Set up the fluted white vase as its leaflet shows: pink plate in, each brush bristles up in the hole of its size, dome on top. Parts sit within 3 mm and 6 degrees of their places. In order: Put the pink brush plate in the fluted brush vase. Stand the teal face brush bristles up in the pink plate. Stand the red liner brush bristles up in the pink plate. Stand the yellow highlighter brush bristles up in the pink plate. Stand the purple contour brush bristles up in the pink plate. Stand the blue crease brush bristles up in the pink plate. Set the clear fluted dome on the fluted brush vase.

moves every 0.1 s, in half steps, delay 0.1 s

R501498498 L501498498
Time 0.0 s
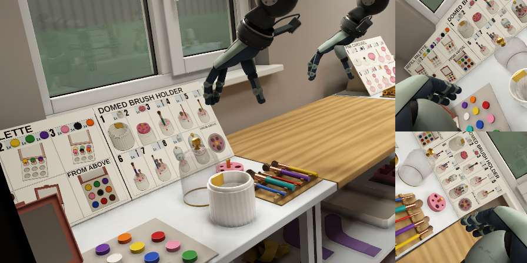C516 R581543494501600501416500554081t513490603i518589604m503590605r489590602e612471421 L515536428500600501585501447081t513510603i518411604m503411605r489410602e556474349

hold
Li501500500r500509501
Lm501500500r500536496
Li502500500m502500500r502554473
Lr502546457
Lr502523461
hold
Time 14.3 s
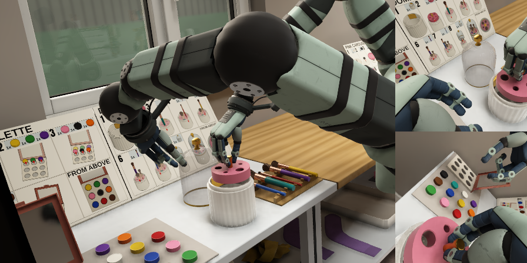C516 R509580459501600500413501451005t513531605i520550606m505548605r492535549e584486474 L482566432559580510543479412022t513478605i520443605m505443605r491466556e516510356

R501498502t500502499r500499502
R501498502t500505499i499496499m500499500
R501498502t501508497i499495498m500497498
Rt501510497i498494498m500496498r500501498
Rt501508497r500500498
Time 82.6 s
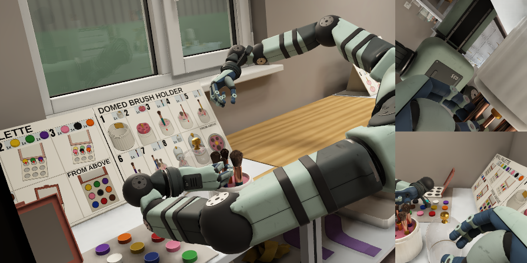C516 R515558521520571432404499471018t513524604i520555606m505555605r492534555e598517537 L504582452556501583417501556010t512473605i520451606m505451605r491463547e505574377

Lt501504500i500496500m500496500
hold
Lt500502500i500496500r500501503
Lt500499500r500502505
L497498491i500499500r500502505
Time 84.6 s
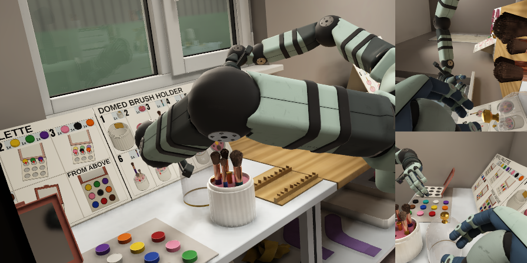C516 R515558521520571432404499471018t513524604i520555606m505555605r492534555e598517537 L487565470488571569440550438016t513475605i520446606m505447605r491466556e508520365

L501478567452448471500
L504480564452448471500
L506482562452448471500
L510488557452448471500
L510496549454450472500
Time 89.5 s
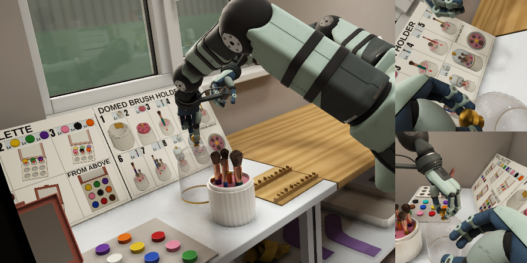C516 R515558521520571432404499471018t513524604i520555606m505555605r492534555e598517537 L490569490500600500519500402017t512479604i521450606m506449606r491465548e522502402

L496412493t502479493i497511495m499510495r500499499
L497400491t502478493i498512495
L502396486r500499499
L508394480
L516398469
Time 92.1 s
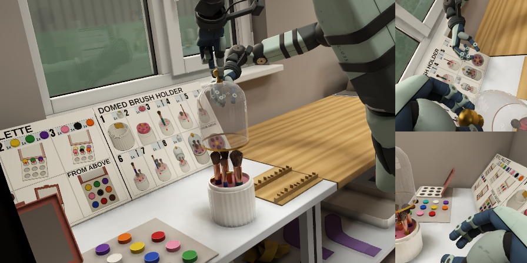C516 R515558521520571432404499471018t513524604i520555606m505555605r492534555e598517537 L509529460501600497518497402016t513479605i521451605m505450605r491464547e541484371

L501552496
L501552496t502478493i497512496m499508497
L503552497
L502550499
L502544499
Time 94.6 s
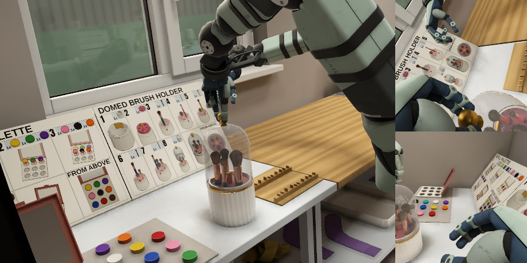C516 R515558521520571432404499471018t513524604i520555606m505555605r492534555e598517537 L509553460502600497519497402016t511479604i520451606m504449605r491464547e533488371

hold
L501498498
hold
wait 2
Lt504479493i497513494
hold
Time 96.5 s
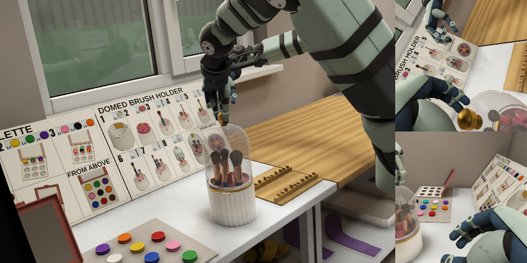C516 R515558521520571432404499471018t513524604i520555606m505555605r492534555e598517537 L509553461502600497518497402038t512487605i520437605m505437605r491465551e532489371

L501494498r500501504
L501478498
L504460495
L512446481
L524440463
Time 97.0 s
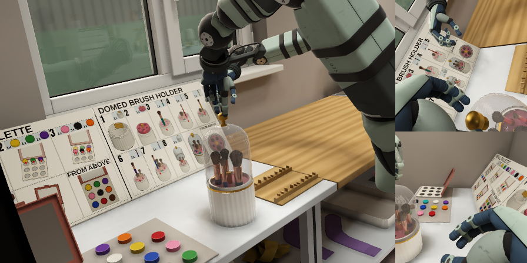C516 R515558521520571432404499471018t513524604i520555606m505555605r492534555e598517537 L509546459502600497518497402034t513484604i520438605m505437605r491466555e535487369

L536444444e521500446
L540454437e506514439
L531470447e494520450
L519482464e492516470
L509492484498500499500e495508490
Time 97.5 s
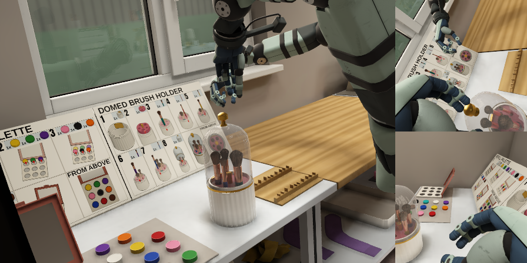C516 R515558521520571432404499471018t513524604i520555606m505555605r492534555e597517537 L517535447502600497519497402034t513484604i520438605m505437606r491466555e538490355

hold
L502500499
hold
hold
hold
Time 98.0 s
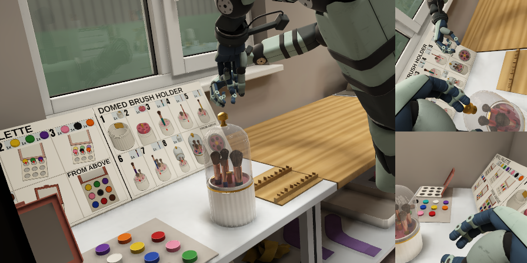C516 R515558521520571432404499471018t513524604i520555606m505555605r492534555e597518537 L518535446502600497519496402034t513484604i520438605m505437606r491466555e538490355

hold
hold
hold
hold
hold
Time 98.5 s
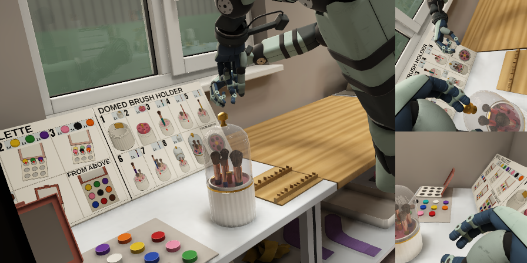C516 R515558521520571432404499471018t513524604i520555606m505555605r492534555e597518537 L518535446502600497519496402034t513484604i520438605m505437605r491466555e538490355

done
